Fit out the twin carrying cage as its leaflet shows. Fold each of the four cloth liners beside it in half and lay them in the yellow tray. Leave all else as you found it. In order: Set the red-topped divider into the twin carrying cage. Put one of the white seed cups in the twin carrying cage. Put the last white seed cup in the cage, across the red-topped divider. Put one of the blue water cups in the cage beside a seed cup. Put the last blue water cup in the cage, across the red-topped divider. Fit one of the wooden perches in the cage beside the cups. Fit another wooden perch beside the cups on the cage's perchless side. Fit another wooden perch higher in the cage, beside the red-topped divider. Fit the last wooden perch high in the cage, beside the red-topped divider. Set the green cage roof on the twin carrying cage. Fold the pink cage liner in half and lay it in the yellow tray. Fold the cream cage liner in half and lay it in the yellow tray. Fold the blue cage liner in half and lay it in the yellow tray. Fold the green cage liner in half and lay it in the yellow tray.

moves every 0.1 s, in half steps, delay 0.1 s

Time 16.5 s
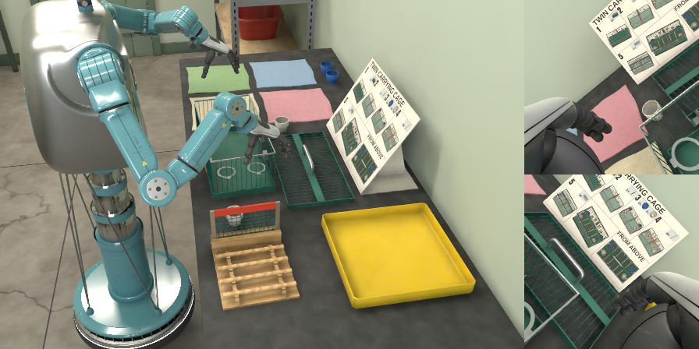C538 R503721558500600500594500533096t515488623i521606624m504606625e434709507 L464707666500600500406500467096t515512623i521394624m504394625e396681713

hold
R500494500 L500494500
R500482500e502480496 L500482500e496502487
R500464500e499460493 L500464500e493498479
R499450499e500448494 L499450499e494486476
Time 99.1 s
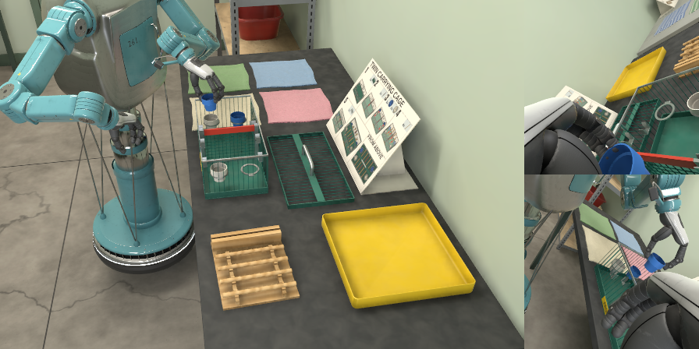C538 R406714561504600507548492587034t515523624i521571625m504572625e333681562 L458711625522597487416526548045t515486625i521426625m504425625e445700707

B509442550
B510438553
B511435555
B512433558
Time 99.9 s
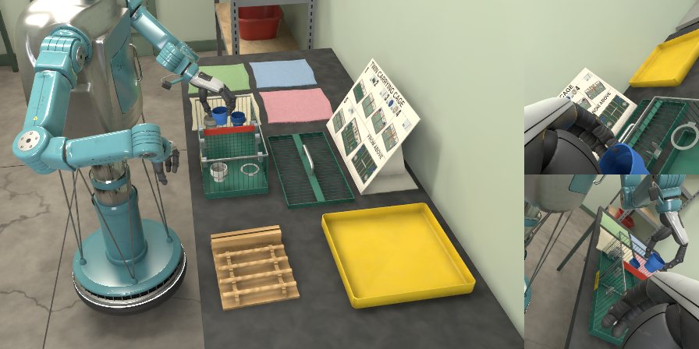C538 R442715525501600508516492598034t515523624i521571625m504572625e373681502 L470711602525597495405525517045t515486625i521426625m504425625e429700676

B512432559
B512435557
B511437554
B509441550
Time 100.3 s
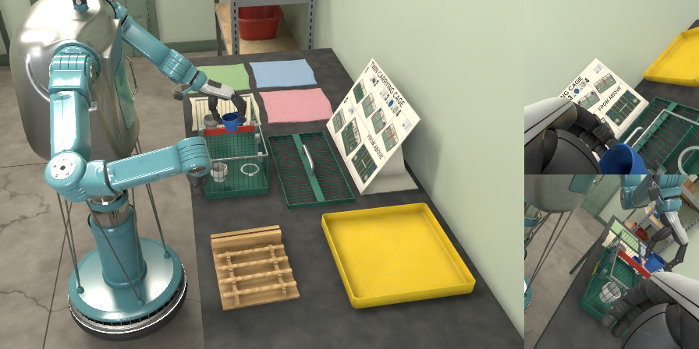C538 R464715512499600508499492600034t515523624i521571625m504572625e400681477 L478711593525597500403525500045t515486625i521426625m504425625e426700658

R500500500501500499500 B508446546
B508451542
B507456538
B506462533
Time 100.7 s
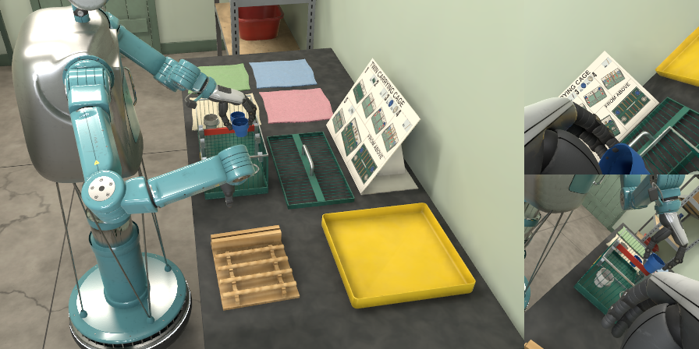C538 R480715505499600509487491599034t515523624i521571625m504572625e418681465 L485711587525597503404525489045t515486625i521426625m504425625e425700648

B504469527
B503476520
B502484514
B501491508
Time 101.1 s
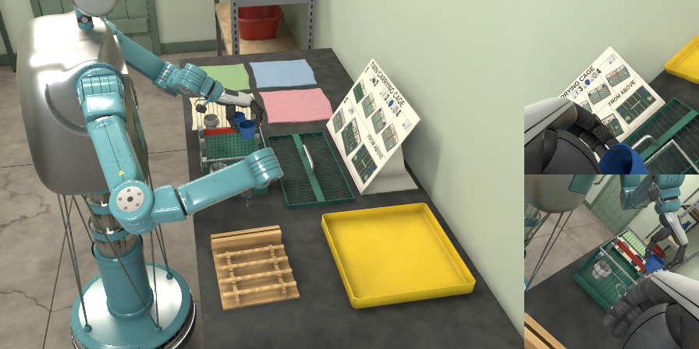C538 R491715502498600509480491597034t515523624i521571625m504572625e434681456 L490711584525597505405525482045t515486625i521426625m504425625e425700639

Lt502487498
hold
hold
hold
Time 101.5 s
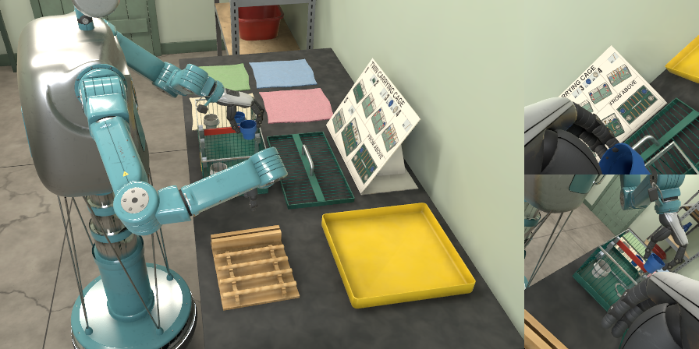C538 R492715502498600509479491597034t515523624i521571625m504572625e436681455 L490711584525597505405525481045t515486624i521425625m504425625e425700638

hold
L497506494501498499500
L496516487502496496500e504496499
L493530479502492493500e509490497
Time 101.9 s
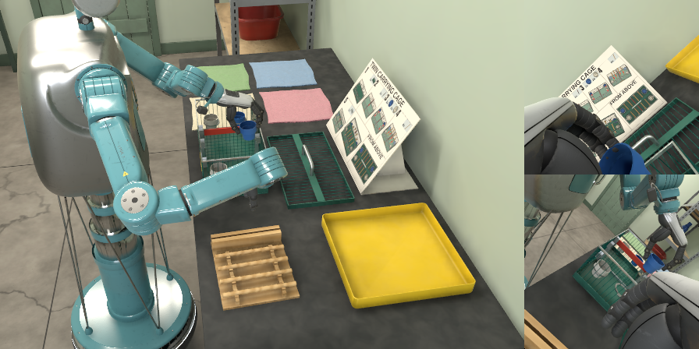C538 R492715502498600509479491597034t515523624i521571625m504572625e436681455 L489713583526596506406527480045t515486624i521425625m504425625e426700637

L494544473502490490500e510486496
L494556476500492492500e511486497
L496562484500496494500e508490503
L499562496501498499500e500502503
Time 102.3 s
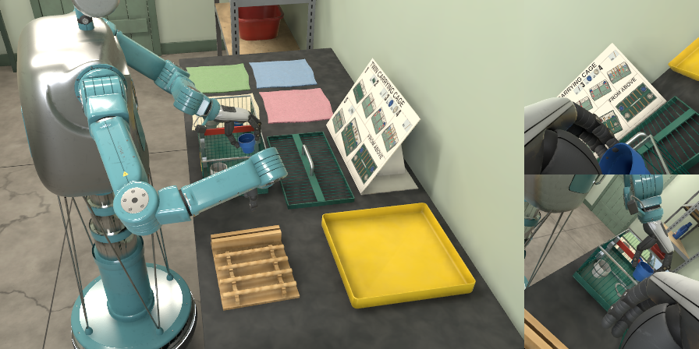C538 R492715502498600509479491597034t515523624i521571625m504572625e436681455 L489723578531595509409532475045t515486624i521425625m504425625e428697637

L500560500e490512501
L500552500e486516500
L500542500e489512500
L501534501
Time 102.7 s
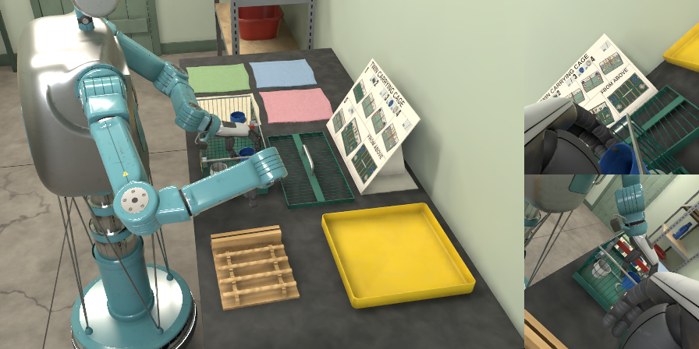C538 R492715502498600509479491597034t515523624i521571625m504572625e436681455 L489734578531595509409533475045t515486624i521425625m504425625e426700637

L501528501
L503524500
L503524500
L503522500t500487499m500504500
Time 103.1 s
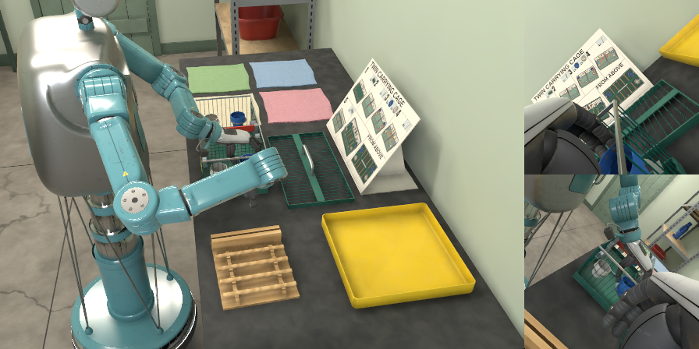C538 R492715502498600509479491597034t515523624i521571625m504572625e436681455 L489740578531595509409532475045t515486624i521425625m504425625e424701636

L501518501
L501510501
hold
hold
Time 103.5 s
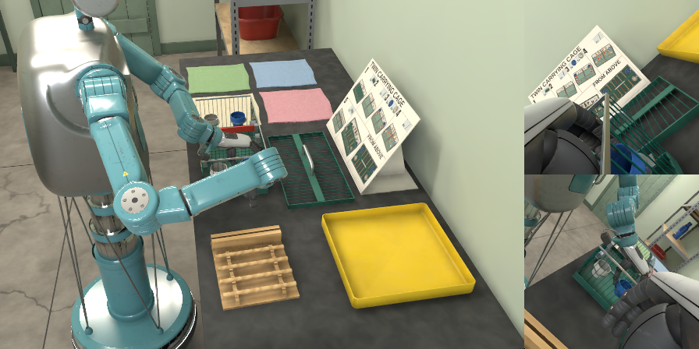C538 R492715502498600509479491597034t515523624i521571625m504572625e436681455 L490742579531595509409532475046t515486625i521425625m504425626e424702636

Lt500490499i500506499m500503499
Lt500497500i500502500m500501500
Lt500501500i500499500m500499500
Lt500501500i500499500
Lt500501500i500498500m500498500
Lt500502500i500498500m500497500
Lt500504500i500494500m500494500
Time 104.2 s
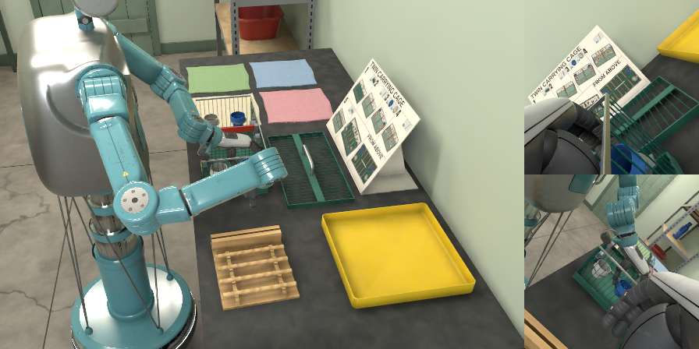C538 R492715502498600509479491597034t515523624i521571625m504572625e436681455 L490742579531595509409532475050t515488625i521423626m504423626e424702636

Lt500502500i500495500
Lt501500500
Lt500498500
hold
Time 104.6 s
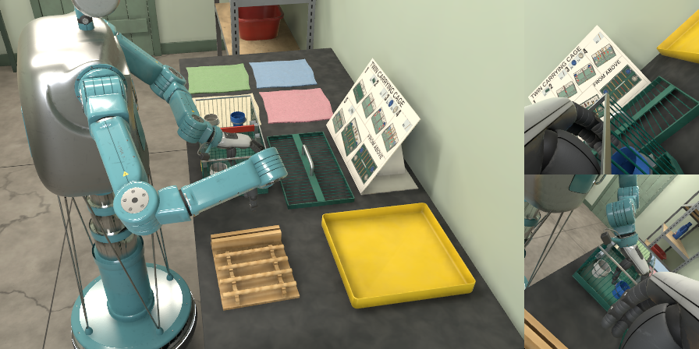C538 R492715502498600509479491597034t515523624i521571625m504572625e436681455 L490742579531595509409532475056t515489625i521418626m504418626e424702636

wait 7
L500492500
L500482500
L499468499
L497458500e513486505
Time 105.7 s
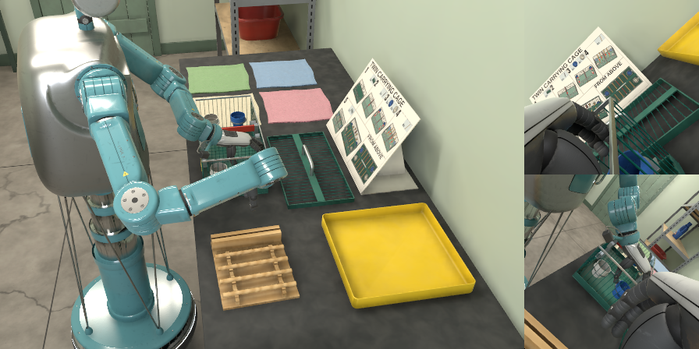C538 R492715502498600509479491597034t515523624i521571625m504572625e436681455 L489739578531595509409532475056t515489625i521418626m504418626e424701636

L496444498e515480505
L494434500e518478505
L496418498e530462505
L497408506e542440515
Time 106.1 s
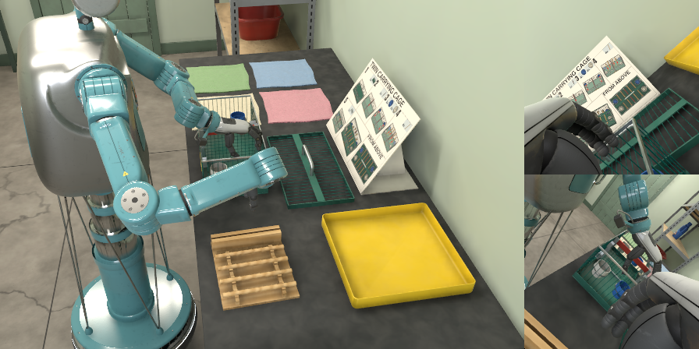C538 R492715502498600509479491597034t515523624i521571625m504572625e436681455 L488725578531595509409532475056t515489625i521418626m504418626e429696638

L491414528500504503500e532442539
L483432558500508503500e510464568
L475460581500512506500e488484592
L472484595501514507500e472494607
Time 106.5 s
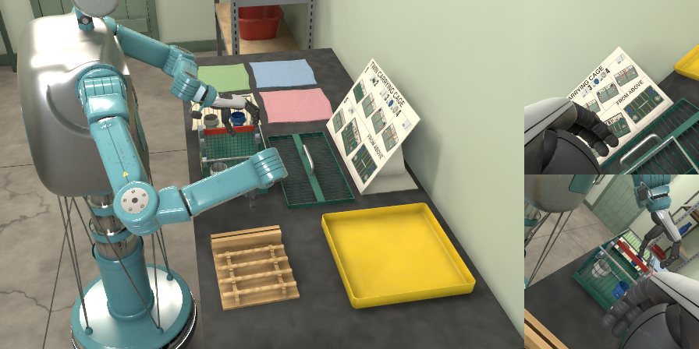C538 R492715502498600509479491597034t515523624i521571625m504572625e436681455 L485711589530595507407531480056t515489625i521418626m504418626e431687650

L471494600501514507500e457494612
L469496598500516506500e448490610
L468496600500516506500e436486607
L468496600501514507500e428480604
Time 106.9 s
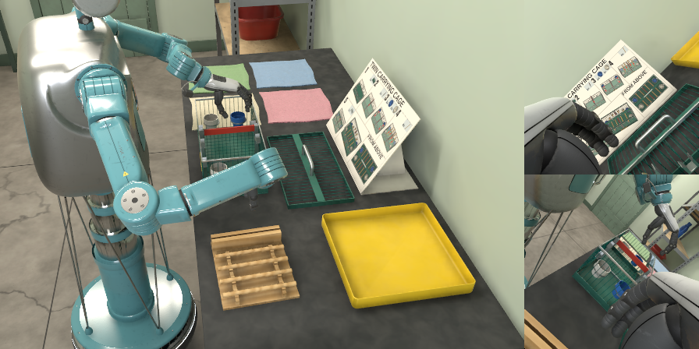C538 R492715502498600509479491597034t515523624i521571625m504572625e436681455 L479710607527596504404527489056t515489625i521418626m504418626e424686668

L471496600501514507500e420472598
L469496598500516508500e411466592
L471496600500516508500e403460587
L471496600501514507500e399454577
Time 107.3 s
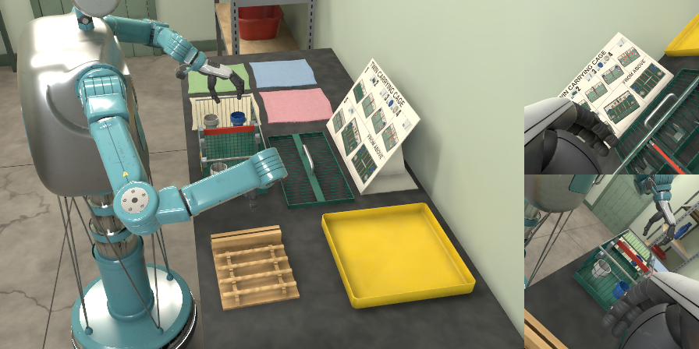C538 R492715502498600509479491597034t515523624i521571625m504572625e436681455 L472709627522598502402522500056t515489625i521418626m504418626e407681689

L471494600500514506500
L468494600500514506500
L469494601500516506500
L469496601501516507500
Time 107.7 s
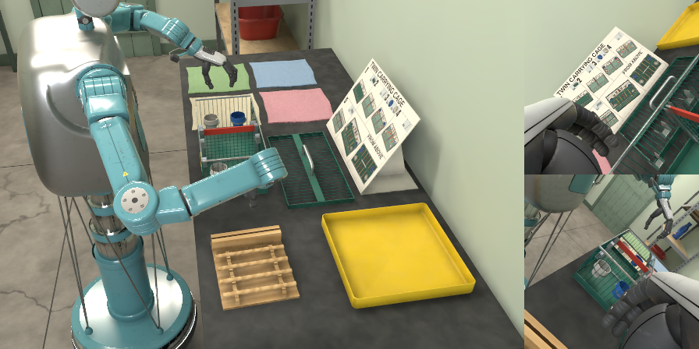C538 R492715502498600509479491597034t515523624i521571625m504572625e436681455 L464708651517598499402517513056t515488625i521418626m504418626e379668705

L471496600501514507500
L469496598501514507500
L471496600500516506500
L471494597500516506500
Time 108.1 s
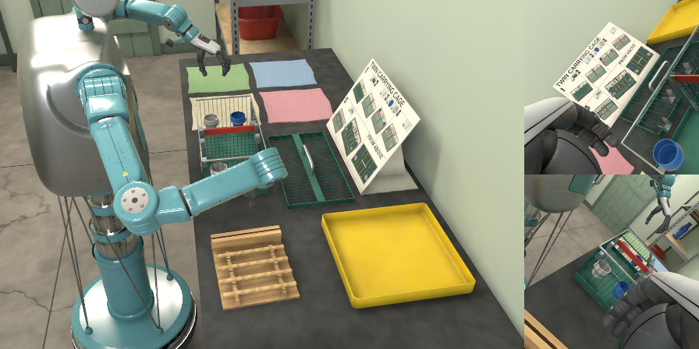C538 R492715502498600509479491597034t515523624i521571625m504572625e436681455 L458707671513599498404513523056t515488625i521418626m504418626e362659707

L474496586500514506500
L477496572500512506500
L485498551501508504500
L489500532501506504500
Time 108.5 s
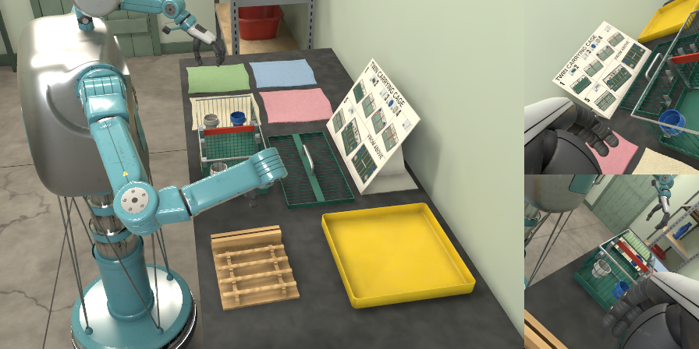C538 R492715502498600509479491597034t515523624i521571625m504572625e436681455 L453706686510599497405510531056t515489625i521418626m504418626e356656707

L494502514
L498500504
hold
hold
R500508500i500499500
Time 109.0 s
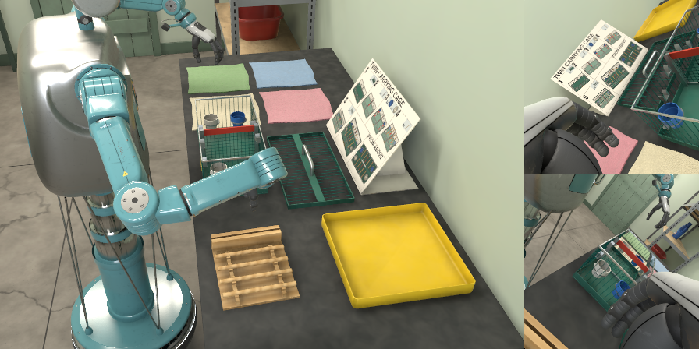C538 R492715502498600509479491597034t515523624i521571625m504572625e436681455 L452706689508600497406509532056t515488625i521418626m504418626e355655706

R499520499t500504500i500497500m500499500
R499538499t500502500m500498500
R497554497501500501500t500502500m500499500
R496572496503502500500t500506499i500496499m500497500
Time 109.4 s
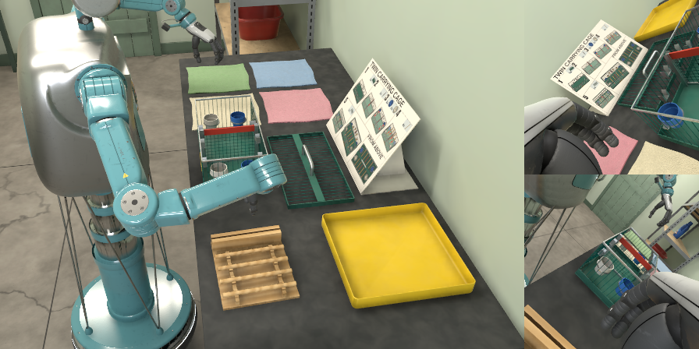C538 R492722501498600509479491597029t515525624i521569625m504570625e435684456 L452706689508600497406509532056t515488625i521418626m504418626e355655706

R494584497503502500500t500501500i500499500m499500500
R494590497t500504499i500497499m500499499
R496592496503500500500t500497500i500502500m500499500
R496586496
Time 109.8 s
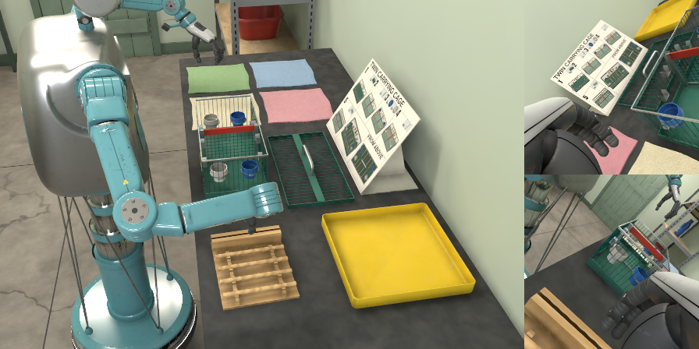C538 R491740501498599511480488597024t516528624i521566625m504569624e432692459 L452706689508600497406509532056t515488625i521418626m504418626e355655706

R497578497
R499564499t500499501
R500550500
R500536500
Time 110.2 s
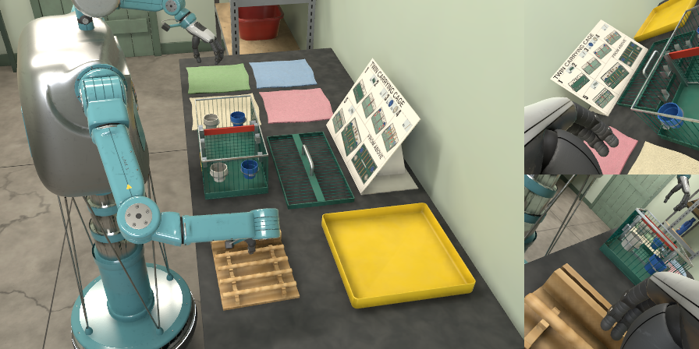C538 R491754500497599512480488597028t515525624i521568625m504568625e432697463 L452706689508600497406508532056t515488625i521418626m504418626e355655706

R500524500
hold
R499506501
Rm500502501
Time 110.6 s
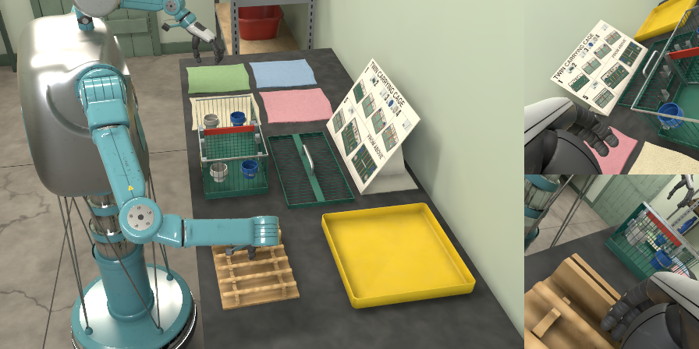C538 R491757500498599512480488597027t515526625i521568625m504567625e432698465 L452706688508600497406508532056t515488625i521418626m504418626e355655706

hold
Rm500502501
Rt500502500m500500501
Rt500506500i500497501m500495500
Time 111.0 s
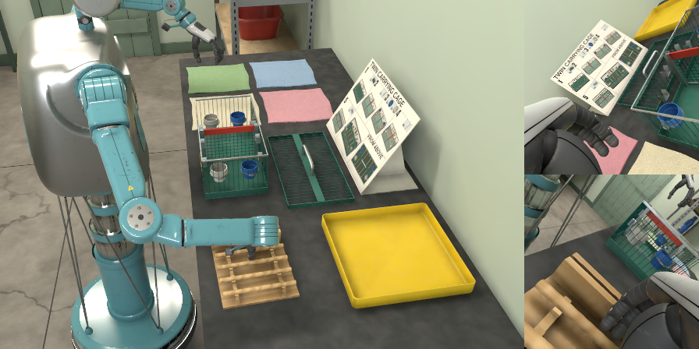C538 R491758500498599512480488597028t515526625i521568625m504568626e432698465 L452706689508600497406508532056t515488625i521418626m504418626e355655706

Rm500494500
Rt500506500i500495500m500493499
Rt500505500i500493500m500494500
Rt500505500i500494500m500494500
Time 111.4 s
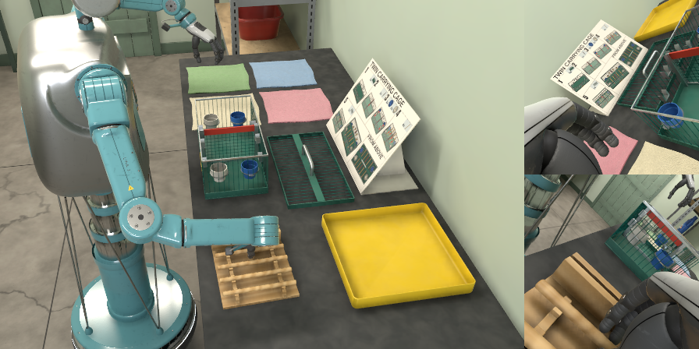C538 R491758500498599512480488597016t515532625i521564626m504562625e432698465 L452706689508600497406508532056t515488625i521418626m504418626e355655706

Rt500505500i500494500m500499500
Rt500505499i500493499
Rt500501499i500497499m500497499
Rt500507498i499494498m500494498
Rt501512495i499491496m500493497
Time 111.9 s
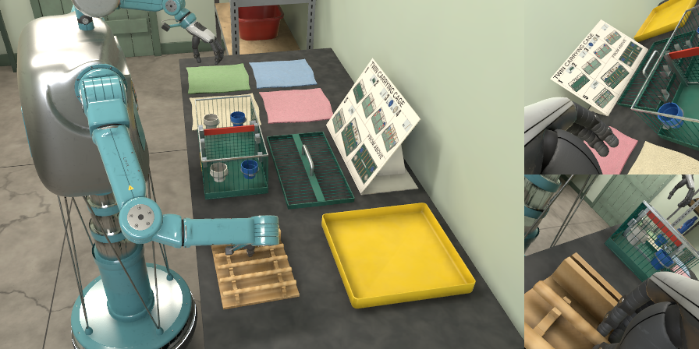C538 R491757501498599512480488597007t515537624i521559626m504559626e432698465 L452706689508600497406509532056t515488625i521418626m504418626e355655706

Rt501516494i499488496m500493497
hold
hold
Rm501493497
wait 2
R501490499
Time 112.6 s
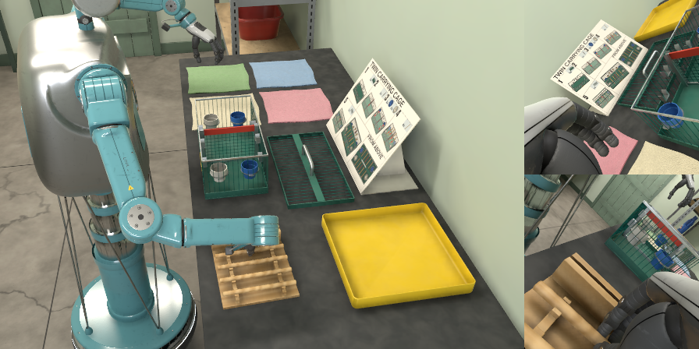C538 R491757501498599512480488597006t515538624i521558626m504559626e432698465 L452706689508600497406509532056t515488625i521418626m504418626e355655706

R500478500
R500460503
R498444507
R500424511
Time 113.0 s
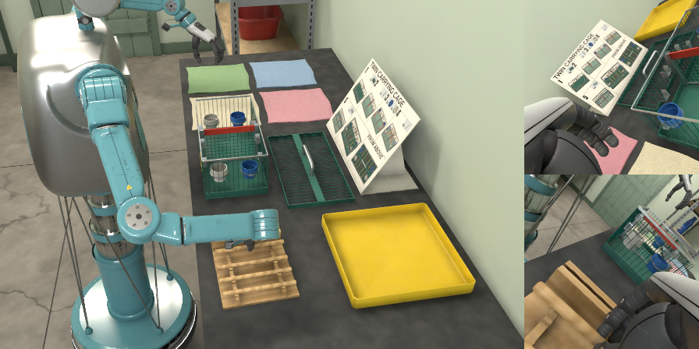C538 R491751501498599511480488597005t515538624i521558626m504558626e432697463 L452706688508600497406508532056t515488625i521418626m504418626e355655706

R500410517501500501500
R499402523
R498404527
R496412542e513472488
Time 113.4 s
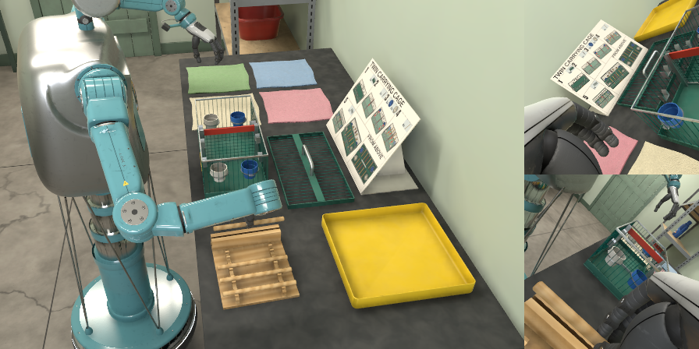C538 R490730505498599512480488597005t515538624i521558626m504558626e433690458 L452706689508600497406508532056t515488625i521418626m504418626e355655706

R493424559500502500500
R488446577
R485466592
R483484599500502500500
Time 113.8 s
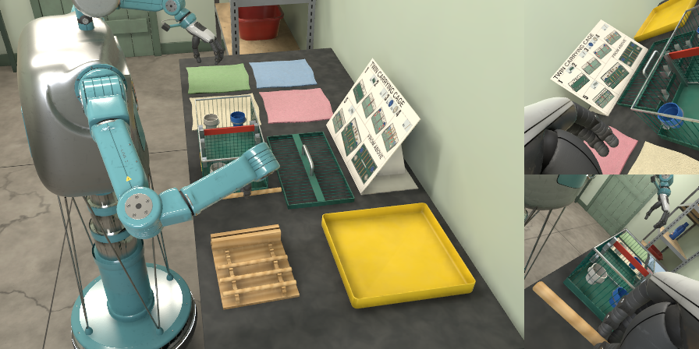C538 R488718521498599511481489597005t515538624i521558626m504558625e437687459 L452706689508600497406508532056t515488625i521418626m504418626e355655706

R485496600
R485500600
R483500601500502500500
R483500601
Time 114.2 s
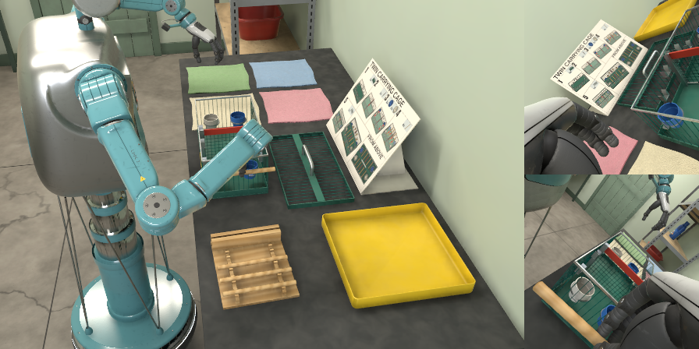C538 R484717542498599510482490598005t515538624i521558626m504558625e445693467 L452706688508600497406508532056t515488625i521418626m504418626e355655706

R483500601
R482500600500502500500t502514495
R482498600
R482498600501502499500
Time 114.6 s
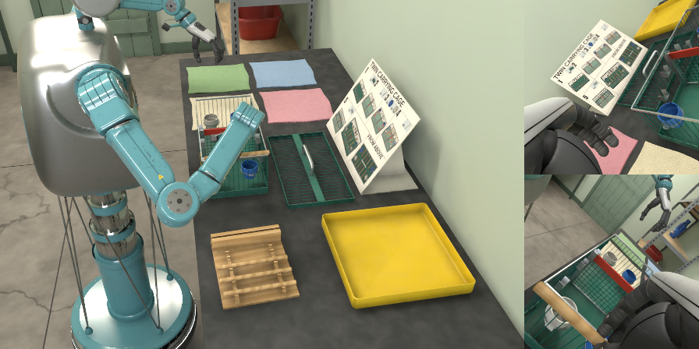C538 R481717560498600509483491598005t515538624i521558626m504558625e451698477 L452706689508600497406508532056t515488625i521418626m504418626e355655706

R485500600501502499500
R485500600500502500500
R483502596500502500500e522520587
R485512577
